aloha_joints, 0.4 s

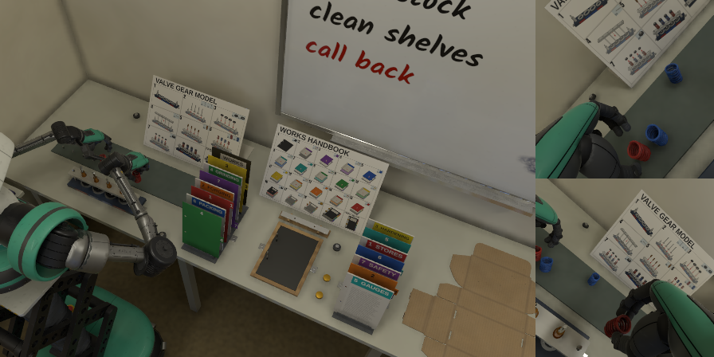R joints 40 36 -51 119 22 -85 52, 466 -78 176, 1 1 -100, 99 11 1, 20, tips 15 29 124, 23 64 125, 7 64 125, -10 42 56, -22 42 51. L joints 29 34 -38 94 28 -60 23, 542 169 70, 0 1 -100, -97 23 0, 47, tips 15 -16 124, 24 -77 125, 6 -78 125, -10 -40 65, -21 -39 59. Torso joints 297. Base. Camera -273 -937 1576, 54 25 -80, 46 -89 3
[0.514, 0.601, -0.664, 1.648, 0.486, -1.052, 0.410, 0.49, 0.015, -0.016, 0.124, 0.024, -0.077, 0.125, 0.006, -0.078, 0.125, -0.010, -0.040, 0.065, -0.021, -0.039, 0.059, 0.690, 0.631, -0.897, 2.079, 0.385, -1.480, 0.907, 0.21, 0.015, 0.029, 0.124, 0.023, 0.064, 0.125, 0.007, 0.064, 0.125, -0.010, 0.042, 0.056, -0.022, 0.042, 0.051, 0.297, 0.000, 0.000, 0.000]

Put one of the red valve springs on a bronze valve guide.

[0.514, 0.601, -0.664, 1.648, 0.485, -1.053, 0.410, 0.49, 0.015, -0.016, 0.124, 0.024, -0.078, 0.125, 0.006, -0.078, 0.125, -0.010, -0.040, 0.066, -0.021, -0.039, 0.059, 0.742, 0.545, -0.971, 2.127, 0.405, -1.532, 0.865, 0.05, 0.016, 0.037, 0.122, 0.023, 0.060, 0.124, 0.006, 0.060, 0.124, -0.011, 0.042, 0.056, -0.021, 0.042, 0.051, 0.297, 0.000, 0.000, 0.000]
